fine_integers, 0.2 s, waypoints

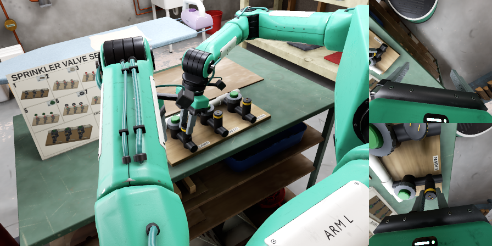R 541 17 96, 16 23 -96, -82 57 -1, 29. L 500 287 240, 0 0 -100, 0 100 0, 110. Base. Camera 243 625 629, 35 -71 -61, -92 -39 -8
54118,1686,9648,-13429,25512,1826,2880,50014,28673,23990,10,-31392,20,11000,0,0,0

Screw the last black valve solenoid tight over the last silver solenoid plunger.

54118,1686,9648,-13425,25506,1804,1887,50032,28608,24016,10,-31401,5,11000,-2,-3,-10
